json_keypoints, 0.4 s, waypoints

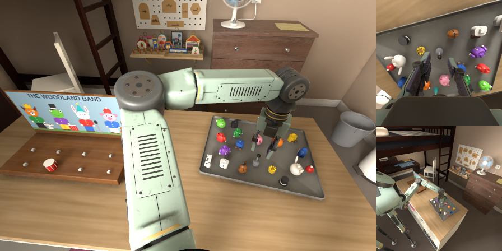R 668 -209 882, 0 0 -100, 38 93 0, 39. Base. Head 5 42. Camera 239 7 1355, 74 6 -67, 9 -100 0
{"arm": {"points": [667.1, -209.4, 1002.0, 656.5, -236.5, 881.9, 678.7, -182.1, 882.0]}, "base": [0.0, 0.0, 0.000], "head": [0.086, 0.733]}

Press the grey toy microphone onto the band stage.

{"arm": {"points": [667.7, -209.7, 987.0, 656.5, -236.5, 866.9, 678.9, -182.2, 867.1]}, "base": [0.1, 0.2, 0.000], "head": [0.101, 0.734]}
